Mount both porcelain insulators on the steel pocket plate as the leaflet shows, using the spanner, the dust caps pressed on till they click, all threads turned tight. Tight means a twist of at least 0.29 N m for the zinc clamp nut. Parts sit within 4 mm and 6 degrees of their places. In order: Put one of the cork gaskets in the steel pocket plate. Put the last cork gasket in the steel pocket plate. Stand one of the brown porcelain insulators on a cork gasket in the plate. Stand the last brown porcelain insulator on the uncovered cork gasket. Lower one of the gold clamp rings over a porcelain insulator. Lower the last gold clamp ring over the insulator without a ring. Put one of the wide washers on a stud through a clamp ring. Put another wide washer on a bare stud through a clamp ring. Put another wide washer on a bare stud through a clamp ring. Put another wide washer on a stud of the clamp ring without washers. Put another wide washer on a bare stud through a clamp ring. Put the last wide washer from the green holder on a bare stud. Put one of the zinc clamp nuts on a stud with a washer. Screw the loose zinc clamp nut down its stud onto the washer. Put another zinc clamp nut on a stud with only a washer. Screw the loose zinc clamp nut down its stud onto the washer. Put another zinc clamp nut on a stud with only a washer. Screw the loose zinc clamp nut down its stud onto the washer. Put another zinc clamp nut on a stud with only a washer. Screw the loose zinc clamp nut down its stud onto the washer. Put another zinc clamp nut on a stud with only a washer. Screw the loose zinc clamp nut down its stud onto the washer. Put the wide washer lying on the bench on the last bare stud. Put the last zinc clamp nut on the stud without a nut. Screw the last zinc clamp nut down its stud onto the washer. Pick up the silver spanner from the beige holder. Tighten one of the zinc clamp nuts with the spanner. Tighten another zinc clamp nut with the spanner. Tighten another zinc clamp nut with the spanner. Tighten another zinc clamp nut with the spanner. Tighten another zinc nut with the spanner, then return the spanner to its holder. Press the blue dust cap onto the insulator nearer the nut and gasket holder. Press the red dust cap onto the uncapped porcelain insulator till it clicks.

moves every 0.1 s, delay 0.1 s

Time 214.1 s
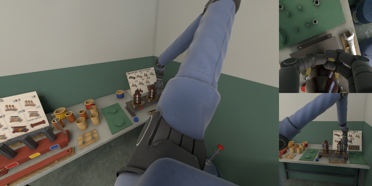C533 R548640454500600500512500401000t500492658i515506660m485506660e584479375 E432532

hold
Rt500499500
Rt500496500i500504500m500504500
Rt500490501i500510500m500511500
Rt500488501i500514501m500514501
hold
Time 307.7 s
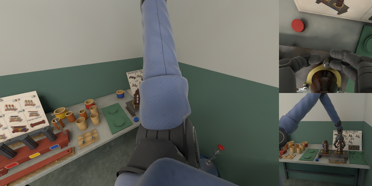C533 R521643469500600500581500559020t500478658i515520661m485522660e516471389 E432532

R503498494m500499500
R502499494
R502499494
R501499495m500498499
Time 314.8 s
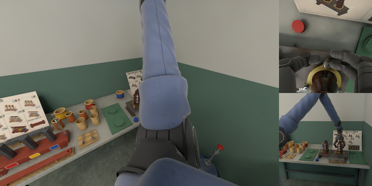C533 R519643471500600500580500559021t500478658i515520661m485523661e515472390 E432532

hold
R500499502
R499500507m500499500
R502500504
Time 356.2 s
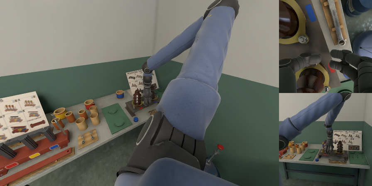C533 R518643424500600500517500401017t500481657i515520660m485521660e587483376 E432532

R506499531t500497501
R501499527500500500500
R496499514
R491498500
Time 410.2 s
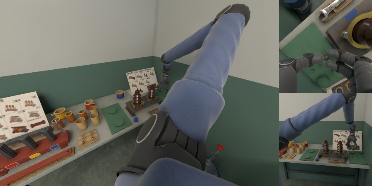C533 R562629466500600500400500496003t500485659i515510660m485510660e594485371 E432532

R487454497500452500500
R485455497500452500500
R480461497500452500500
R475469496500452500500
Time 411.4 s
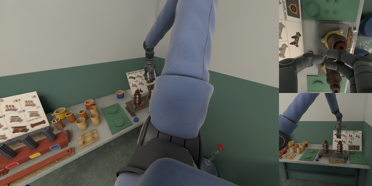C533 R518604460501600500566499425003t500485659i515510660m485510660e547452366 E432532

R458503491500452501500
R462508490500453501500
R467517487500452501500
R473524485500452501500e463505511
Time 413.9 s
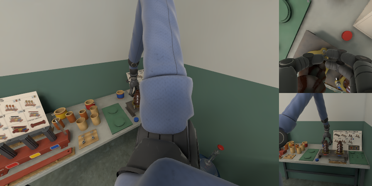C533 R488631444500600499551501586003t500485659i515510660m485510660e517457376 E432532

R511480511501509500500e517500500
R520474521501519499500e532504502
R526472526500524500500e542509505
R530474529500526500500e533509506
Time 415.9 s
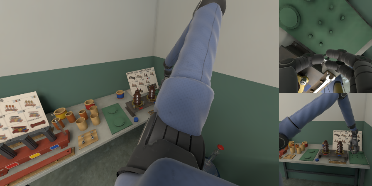C533 R574652466500600499593500463003t500485659i515510660m485510660e577485383 E432532

R511515495
R503504497
hold
hold
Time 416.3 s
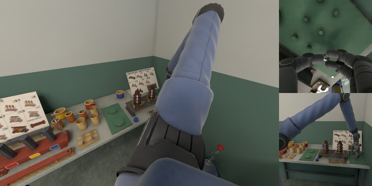C533 R577656465500600500593500463003t500485659i515510660m485510660e579487384 E432532

hold
hold
hold
R499499499
hold
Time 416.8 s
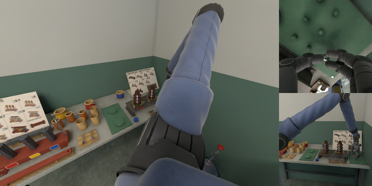C533 R577656465500600500593500463003t500485659i515510660m485510660e579487384 E432532

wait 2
R500499499
R500502499
R500504499
R501504499
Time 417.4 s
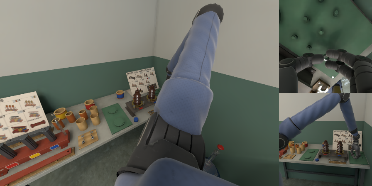C533 R576658465500600500593500463003t500485659i515510660m485510660e579488385 E432532

R501503499
R500503499
R500504499
R500504499
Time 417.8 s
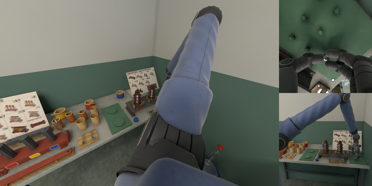C533 R577660465500600500593500463003t500485659i515510660m485510660e579490386 E432532

R500504499
R500504499
R500504499
hold
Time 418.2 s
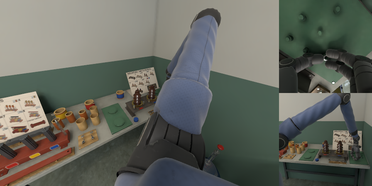C533 R577662466500600500593500463003t500484659i515510660m485510660e579491387 E432532

R500497499
hold
hold
hold
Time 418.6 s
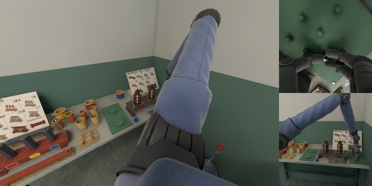C533 R577662466500600500593500463003t500485659i515510660m485510660e579491386 E432532

hold
hold
Ri500499499m500498499
Rt500498499i500504499m500504499
Rt500493501i500510500m500510500
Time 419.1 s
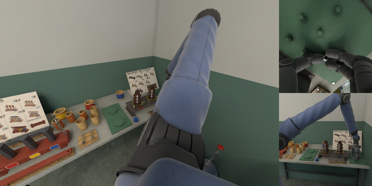C533 R577662466500600500593500463003t500485659i515510660m485510660e579491386 E432532

R500499498t500491501i500511500m500512500
Rt500494500
R500498499
Ri500502500
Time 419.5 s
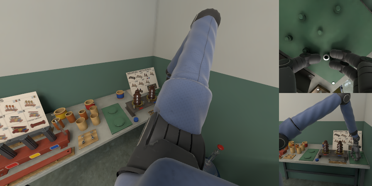C533 R577662465500600500593500463022t500477659i515521660m485522660e579491386 E432532

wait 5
Rt500492500i500508500m500508500
Rt500486503i500516506m500516506
Rt500483512i500519516m500519516
Rt500476517i500525516m500525516
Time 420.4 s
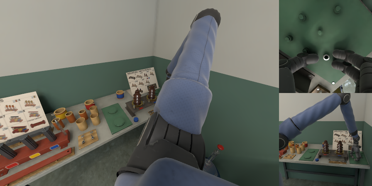C533 R577661466500600500593500463047t500463663i515533666m485533665e579490386 E432532

Rt500475513i500526512m500527512
Rt500475508i500528507m500529507
Rt500476503i500529504m500530504
Rt500479500i500525501m500527501
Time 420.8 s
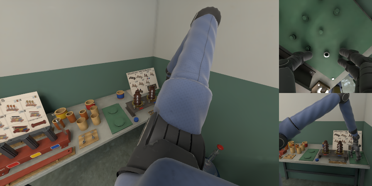C532 R577658467500600500593500463086t500447677i515556678m485556678e579489387 E432532

Rt500480499i500514501m500515501
Rt500501500i500504500m500504500
R503511497t500505501
R502507497t500508501i500497500m500495500
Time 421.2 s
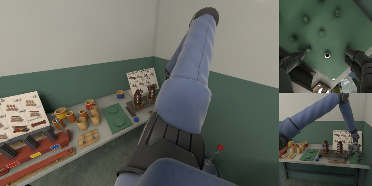C532 R577658467502600499593498463112t500431676i515564678m485566678e578490388 E432532

R495496500t500510501i500497500m500494500
R484481506t500511501i500497500m500494500
R472465513t500506501i500497500
R462455517501499501500t500499500i500499500m500499500
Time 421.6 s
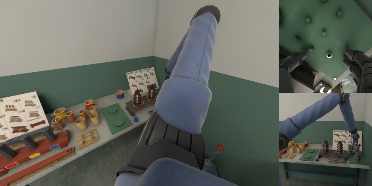C533 R570651469500600500593500463097t500441677i515561678m485560678e575485384 E432532

R456456520
R454458522500499500500
R451465520499499500500
R446471516500498500500e477501511
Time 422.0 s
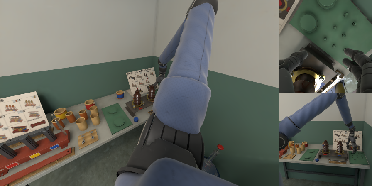C533 R553635478500600501593500464099t500439677i515561678m485560678e565479385 E432532

R441480508
R438490501500499501500
R436497497
R435499496500499501500
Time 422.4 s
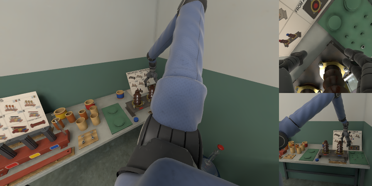C533 R526628481501600500594500466099t500438677i515561678m485560678e555478389 E432532

R436500495
R437501492500499500500
R439502487498498500500
R444504483494498500500e469517518
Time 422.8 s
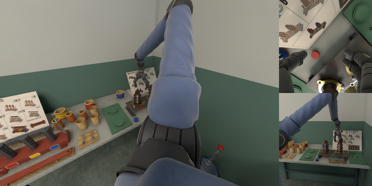C533 R495629478501600499595498468099t500438677i515561678m485560678e542480393 E432532

R446506480491499499500e467522520
R448508479490499499500
R447508476490498499500
R447507475490498499500e456520515
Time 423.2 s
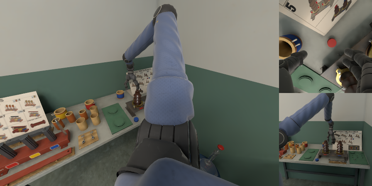C533 R471633468504599485595491470099t500438677i515561678m485560678e525486399 E432532

R447507474491499499500e464529518
R458507480492499499500e472528515
R474505487494499500500
R487501492
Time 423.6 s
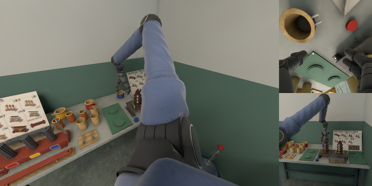C533 R453636460507596474595486473099t500438677i515561678m485560678e513495404 E432532

R496498496
hold
hold
Rt500499500m500501500
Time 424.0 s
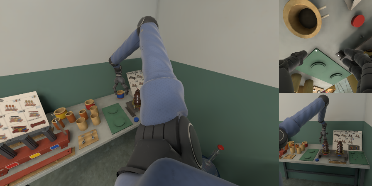C533 R452636459506596473595486473099t500438677i515561678m485560678e512495404 E432532

Rt500492500i500507500m500508500
Rt500474497i500526497m500524497
Rt500459490i500536493m500538493
Rt500455482i500545485m500538489
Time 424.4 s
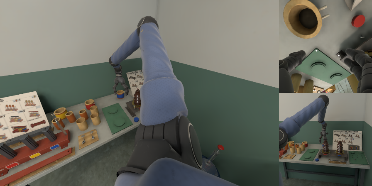C533 R452636459506596473595486473148t500413674i515584676m485583676e512495404 E432532

Rt500468483i500529488m500528488
Ri500518490m500519489
Ri500510494m500514492
Rm500509495
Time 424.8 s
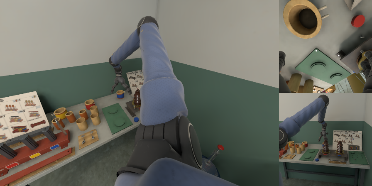C533 R452636459506596473595486473152t500382658i515615662m485615662e512495404 E432532

hold
Rt500501501i500500499m500499501
Rt500502502
Rt500505504m500496503
Rt500505504m500496503
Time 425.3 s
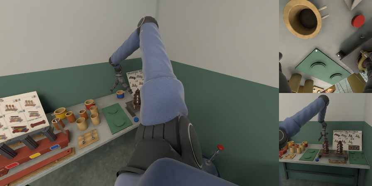C533 R452636459506596473595486473152t500384659i515617661m485617662e512495404 E432532

Rt500505504m500496503
Rt500505504m500496503
Rt500505504m500496503
Rt500505504m500495503
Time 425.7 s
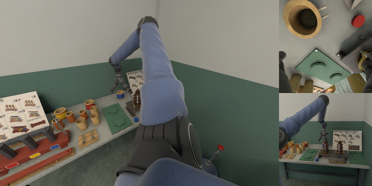C533 R452636459506596473595486473152t500391665i515617661m485611666e512495404 E432532

Rt500505504m500495503
Rt500505503m500495502
Rt500505503m500495502
Rt500505503m500495502
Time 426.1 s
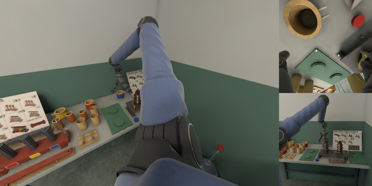C533 R452636459506596473595486473152t500397669i515617661m485605669e512495404 E432532

Rt500505503m500495502
Rt500505503m500495502
Rt500505503m500495502
Rt500505503m500495502
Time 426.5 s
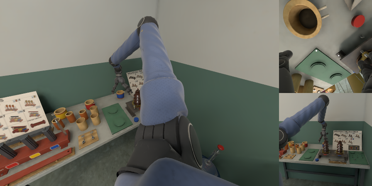C533 R452636459506596473595486473152t500402672i515617661m485600671e512495404 E432532

R501497498t500505503m500495502
Rt500505503m500495502
Rt500505503m500495502
Rt500505503m500495502
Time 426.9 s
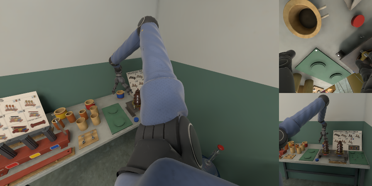C533 R452636459506596473595486473152t500409676i515617661m485593673e513495404 E432532

Rt500506503m500495502
Rt500506503m500495502
Rt500506502m500495501
Rt500506502m500495501
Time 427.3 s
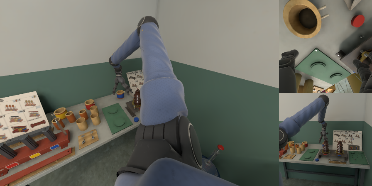C533 R452636459506596473595486473152t500415679i515617661m485588675e513495404 E432532

Rt500506502m500495501
Rt500506502m500495501
Rt500506502m500495501
Rt500507502m500495501
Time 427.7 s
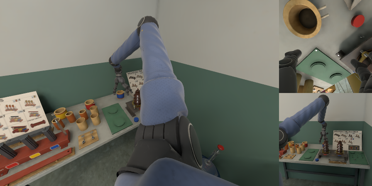C533 R452636459506596473595486473152t500422681i515617661m485582676e513495404 E432532

Rt500507502m500495501
Rt500507501m500495501
Rt500508501m500495501
Rt500508501m500495501
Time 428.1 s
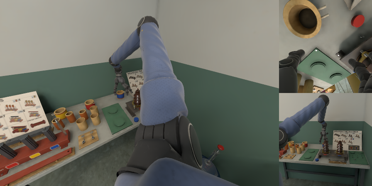C533 R452636459506596473595486473141t500433683i515617661m485575678e513495404 E432532

Rt500508501m500495501
Rt500508501m500495501
Rt500508501m500495501
Rt500508500m500495501
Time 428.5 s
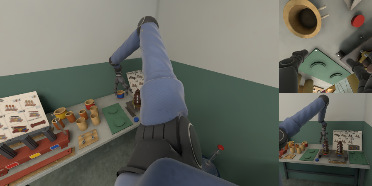C533 R452636459506596473595486473130t500441684i515617661m485570679e513495404 E432532

Rt500508500m500495501
Rt500508500m500495501
Rt500508500m500495501
Rt500508499m500495500
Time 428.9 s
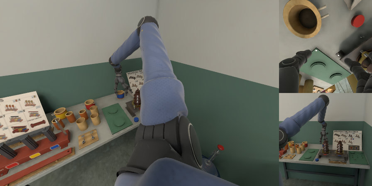C533 R452636459506596473595486473117t500451685i515617661m485565680e513495404 E432532

Rt500508499m500495500
Rt500508499m500495500
Rt500508499m500495500
Rt500507499m500495500
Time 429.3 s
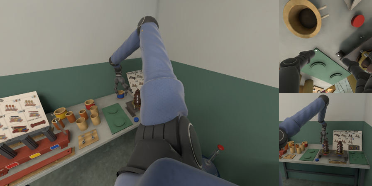C533 R452636459506596473595486473104t500461683i515617661m485559680e513495404 E432532

Rt500507499m500495500
Rt500507498m500495500
Rt500507498m500495500
Rt500507498m500495500
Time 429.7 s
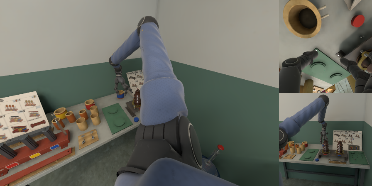C533 R452636459506596473595486473092t500470681i515617661m485553680e513495404 E432532

Rt500507498m500495500
Rt500507498m500495500
Rt500507498m500495500
Rt500507498m500495500
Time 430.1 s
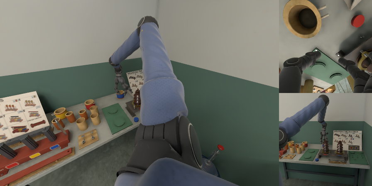C533 R452636459506596473595486473080t500480679i515617661m485546680e513495404 E432532

Rt500507497m500495499
Rt500507497m500495499
Rt500507497m500495499
Rt500507497m500495499
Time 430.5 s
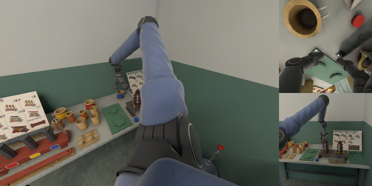C533 R452636459506596473595486473070t500487675i515617661m485541679e513495404 E432532

Rt500507497m500495499
Rt500507497m500495499
Rt500506496m500495499
Rt500506496m500495499
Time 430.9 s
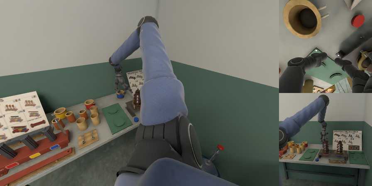C533 R452636459506596473595486473057t500496671i515617661m485535677e513495404 E432532

Rt500506496m500495499
Rt500506496m500495499
Rt500506496m500495499
Rt500506496m500495499
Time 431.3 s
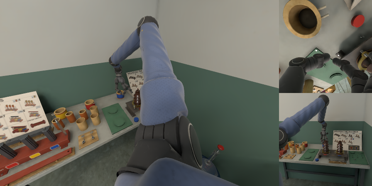C533 R452636459506596473595486473047t500504666i515617661m485529676e513495404 E432532

Rt500506496m500495499
Rt500506496m500495499
Rt500505495m500495498
Rt500505495m500495498
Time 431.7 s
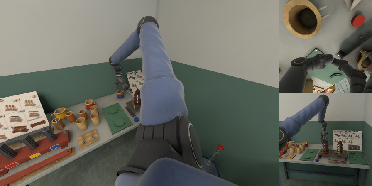C533 R452636459506596473595486473034t500513658i515617661m485522674e513495404 E432532

Rt500505495m500495498
Rt500505495m500496498
Rt500505495m500496498
Rt500505495m500496498
Rt500505495m500496498
Rm500496498
Rt500504496m500496498
Rt500504496m500496498
Rm500496498
Rt500504496m500496498
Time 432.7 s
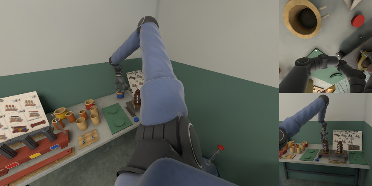C533 R452636459506596473595486473023t500522649i515617661m485518670e513495404 E432532

Rt500504496m500496498
Rm500496498
Rt500504496m500496498
Rm500496498
Rm500496498
Rt500504497
Rt500503497
hold
Rt500502498
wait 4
Rt500472521i500439517m500520507
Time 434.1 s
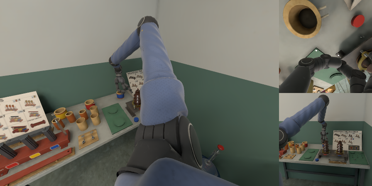C533 R452636459506596473595486473021t500524647i515617661m485518669e513495404 E432532

Rt500424531i500446517m500533509
Rt500422526m500537507
Rt500435509i500497502m500529502
Rt500466501i500510501m500531500
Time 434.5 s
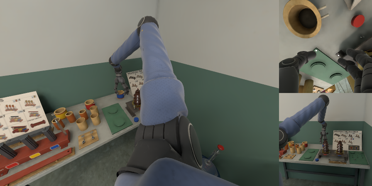C533 R452636459506596473595486473102t500439679i515568678m485558678e513495404 E432532

Rt500466498i500522501m500533500
Rt500471496i500521498m500528498
Rt500469489i500525491m500525491
Rt500473485i500521489m500523488
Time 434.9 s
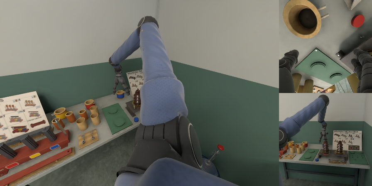C533 R452636459506596473595486473152t500401672i515596674m485595674e513495404 E432532

Rt500477483i500521488m500523487
Rt500484488i500498502m500497502
Ri500495502m500495502
Ri500495503m500495503
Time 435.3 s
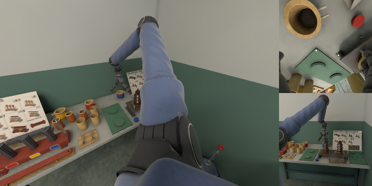C533 R452636459506596473595486473152t500381657i515602671m485602670e513495404 E432532

Ri500495502m500495502
Ri500495502
hold
Ri500495502m500495502
Ri500495502m500495502
Ri500495502m500495502
Ri500495502m500495502
